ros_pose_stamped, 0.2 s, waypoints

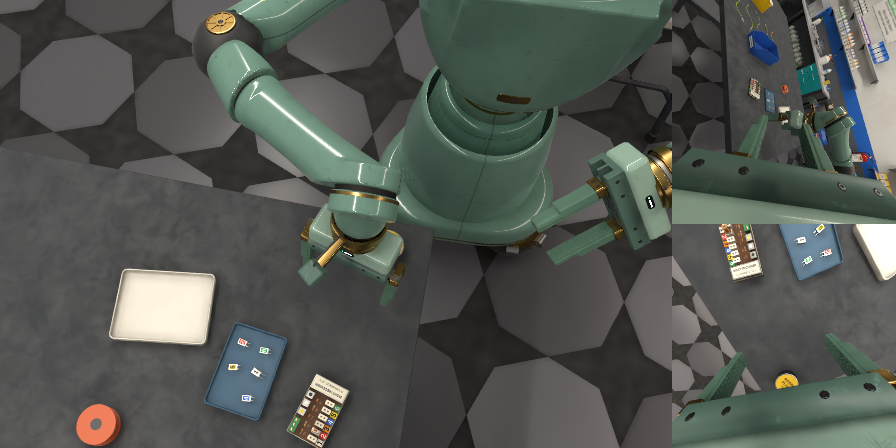R 592 -245 903, 15 -6 -99, -32 -95 1, 110. L 564 -13 1067, 51 -79 -35, -36 -56 74, 45. Camera 879 -215 1747, -40 -6 -92, -15 99 0
right_pose: {position: {x: 0.5916, y: -0.2446, z: 0.9031}, orientation: {x: 0.984, y: -0.159, z: 0.081, w: 0.017}}
right_gripper: {position: 0.1100}
left_pose: {position: {x: 0.5642, y: -0.0131, z: 1.0673}, orientation: {x: 0.822, y: -0.033, z: 0.326, w: 0.466}}
left_gripper: {position: 0.0450}

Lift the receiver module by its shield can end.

right_pose: {position: {x: 0.5913, y: -0.2448, z: 0.8884}, orientation: {x: 0.984, y: -0.155, z: 0.082, w: 0.014}}
left_pose: {position: {x: 0.5639, y: -0.0135, z: 1.0675}, orientation: {x: 0.823, y: -0.033, z: 0.328, w: 0.462}}
